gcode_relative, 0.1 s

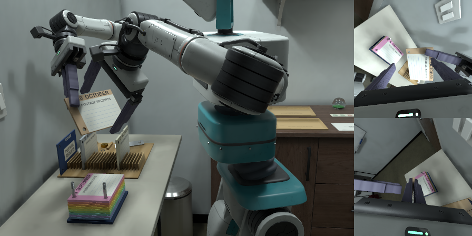R 492 79 276, -9 66 -75, 53 -60 -60, 5. L 422 120 269, 42 -51 -75, 51 -55 66, 122. Base. Camera 360 1019 505, -14 -95 -29, -99 15 -3

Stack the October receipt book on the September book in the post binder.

T1 G91 G1 X1.8 Y7.7 Z2.0 A0.9 B1.3 C-1.7 S0.0
T2 G91 G1 X3.2 Y-6.8 Z0.4 A-1.2 B-1.7 C-1.7 S122.2
